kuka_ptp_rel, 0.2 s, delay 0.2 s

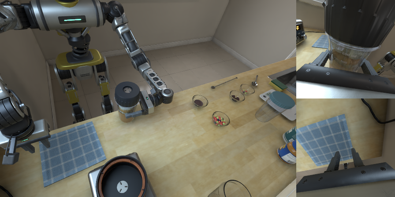R joints 108 16 -145 51 -41 71 16, 585 -232 92, -5 0 -100, 0 -100 0, 36. L joints 43 15 -11 50 101 -99 91, 526 107 84, -12 -98 -14, -99 12 0, 86. Torso joints 475. Camera 929 -54 633, -56 38 -74, 45 89 12

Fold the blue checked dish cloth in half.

R: PTP_REL {A1 -2.38, A2 -0.40, A3 0.39, A4 -2.93, A5 -0.09, A6 0.59, A7 -1.79}
L: GRIP(76.3)
